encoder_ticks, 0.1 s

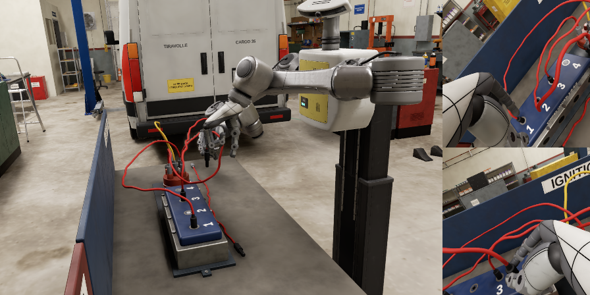R joints 53 31 -78 127 -7 -85 150, 556 80 222, 38 75 -55, 89 -45 0, 3, tips 16 37 134, 19 64 136, 7 48 68, -11 46 60. L joints 62 86 -58 135 68 -69 50, 559 304 286, -7 12 -99, -95 30 10, 18, tips 15 -27 134, 16 -74 136, 7 -47 80, -11 -44 71. Torso joints 829. Base. Camera 809 1255 604, -24 -93 -29, -96 26 -5
2646,2400,1163,3498,1969,1080,3750,3,16,37,134,19,64,136,7,48,68,-11,46,60,2758,3023,1394,3581,2821,1268,2621,18,15,-27,134,16,-74,136,7,-47,80,-11,-44,71,829,0,0,2048

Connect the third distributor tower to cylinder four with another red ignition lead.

2609,2368,1168,3467,1936,1067,3743,0,26,56,127,21,44,128,7,48,68,-11,46,60,2706,3008,1339,3634,2631,1202,2690,18,14,-26,134,16,-74,136,7,-47,79,-11,-43,70,828,0,0,2048
